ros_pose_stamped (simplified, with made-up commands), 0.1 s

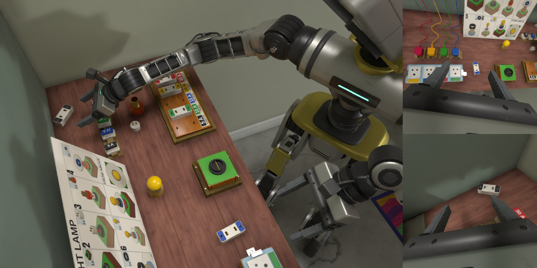R 459 -646 108, 57 -59 -57, -72 -69 0, 87. L 431 34 295, 49 -44 -75, -67 -74 0, 83. Base. Camera 740 50 966, -43 -34 -83, -62 78 0
right_pose: {position: {x: 0.4593, y: -0.6459, z: 0.1082}, orientation: {x: 0.817, y: -0.346, z: 0.424, w: 0.182}}
right_gripper: {position: 0.0870}
left_pose: {position: {x: 0.4310, y: 0.0344, z: 0.2946}, orientation: {x: 0.875, y: -0.335, z: 0.327, w: 0.126}}
left_gripper: {position: 0.0834}
base: {forward: 0.0000, left: 0.0000, turn_left: 0.000}

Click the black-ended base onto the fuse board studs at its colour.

right_pose: {position: {x: 0.4624, y: -0.6845, z: 0.0963}, orientation: {x: 0.787, y: -0.409, z: 0.409, w: 0.214}}
right_gripper: {position: 0.0840}
left_pose: {position: {x: 0.4311, y: 0.0344, z: 0.2944}, orientation: {x: 0.875, y: -0.335, z: 0.326, w: 0.127}}
base: {forward: 0.0001, left: -0.0001, turn_left: 0.000}
